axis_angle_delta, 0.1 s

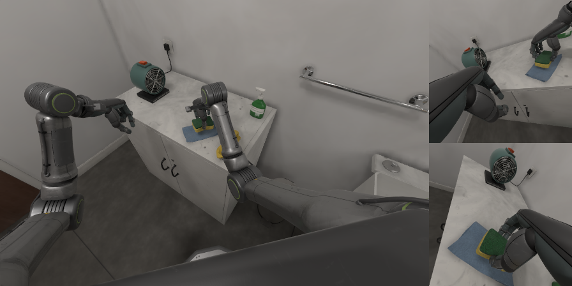R 719 -66 70, 0 0 -100, 97 23 0, 49, tips 19 19 148, 25 86 149, 4 86 149, -15 82 145, -33 82 130. L 641 221 163, -2 -18 -98, -95 31 -4, 6, tips 18 -38 148, 18 -73 149, 8 -52 89, -12 -48 79, -25 -47 71. Camera 132 -14 611, 63 -13 -77, -20 -98 0

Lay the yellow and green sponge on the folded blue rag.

right position: 0.0 0.0 -0.2; rotation: 0.13 -0.99 0.05 0.2; gripper: 3.4; thumb: -0.1 0.6 -0.1; index: 0.0 -0.2 0.0; middle: 0.0 -0.1 0.0; ring: 0.0 -0.2 -0.1; little: 0.0 0.0 0.0
left position: 0.0 0.1 0.0; gripper: 0.6; thumb: 0.0 0.0 0.0; index: 0.0 0.0 0.0; middle: 0.0 0.0 0.0; ring: 0.0 0.0 -0.1; little: 0.0 0.0 0.0
